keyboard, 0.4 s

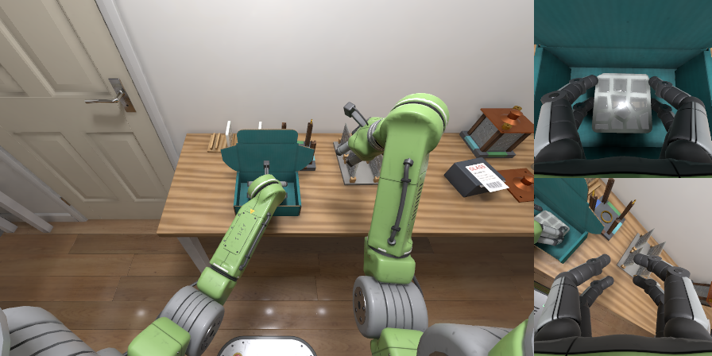R 222 432 452, 0 77 64, 72 -45 53, 31, tips 18 -25 146, 18 23 146, -18 23 146, -18 -23 146. L 0 694 499, 0 79 62, 100 0 -1, 70, tips 18 43 147, 18 -43 146, -18 -49 146, -18 48 146. Base. Head 0 52. Camera 1553, 0 78 62, 100 0 0

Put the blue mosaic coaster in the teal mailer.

R> z3 L> d1 z7 thumb 0 5 0 index 0 -5 0 middle 0 -3 2 ring 0 4 2
